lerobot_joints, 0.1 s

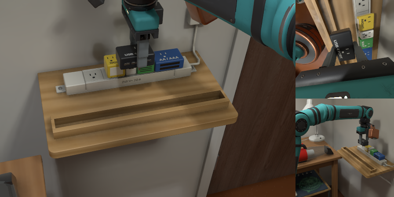R joints -4 10 88 0 82 105, 762 44 134, -1 -1 -100, 98 -19 -1, 45. Camera 177 355 621, 63 -37 -68, -46 -88 5
{"j1.pos": -3.7, "j2.pos": 10.5, "j3.pos": 87.9, "j4.pos": -0.4, "j5.pos": 81.9, "j6.pos": 104.7, "grip.pos": 41}

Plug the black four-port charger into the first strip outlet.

{"j1.pos": -6.5, "j2.pos": 15.7, "j3.pos": 80.9, "j4.pos": -0.1, "j5.pos": 83.4, "j6.pos": 107.4, "grip.pos": 32}
